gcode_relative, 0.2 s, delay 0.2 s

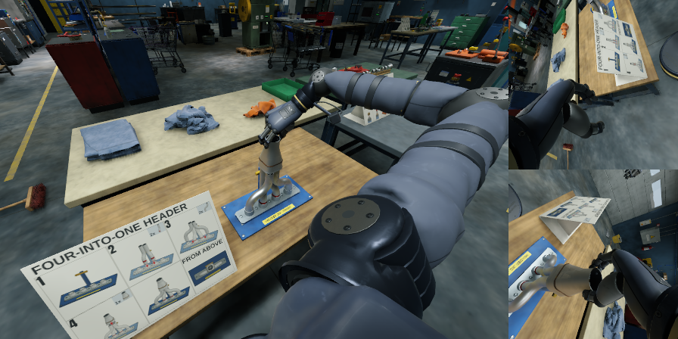R 402 -518 1093, 38 -12 -92, 29 96 0, 43, tips 15 20 124, 24 78 125, 5 77 125, -10 42 56, -22 41 51. L 560 321 1152, 18 13 -97, -13 99 11, 44, tips 15 -17 124, 24 -76 126, 6 -76 125, -10 -40 66, -22 -39 60. Base. Head -50 42. Camera 104 -65 1448, 48 -57 -67, -77 -64 0

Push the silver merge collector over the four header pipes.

T1 G91 G1 X-0.4 Y0.7 Z-4.4 A0.0 B0.0 C0.0 S27.9
T2 G91 G1 X0.0 Y0.0 Z0.0 A0.0 B0.0 C0.0 S44.2
